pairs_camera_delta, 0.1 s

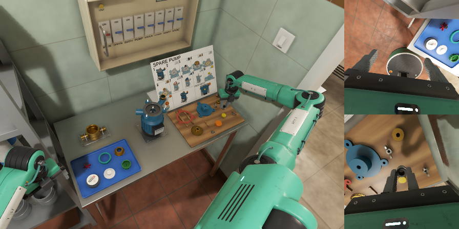R 304 -53 1286, -9 62 78, 98 -9 19, 22. L -423 257 764, -9 63 77, 62 -57 54, 110. Base. Camera 996, 9 -63 -77

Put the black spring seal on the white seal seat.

R: position x=-45 y=-5 z=-32 rotation rx=-0.1 ry=+0.0 rz=-0.1 grip=-22 | L: position x=+0 y=+0 z=+0 | base forward=+0 left=+0 turn_left=+0.0
